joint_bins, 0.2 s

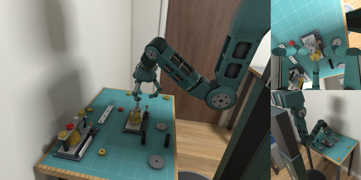R joints 7 -4 132 -28 -97 -144, 359 -84 115, 0 1 -100, -60 80 1, 47, tips 0 -32 136, 27 16 136, -28 16 137. Torso joints 723. Base. Camera 287 497 461, 16 -87 -47, -98 -20 3

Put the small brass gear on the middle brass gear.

160 120 126 137 143 118 81 128 128 128 128 128 128 128 128 128 128 128 128 128
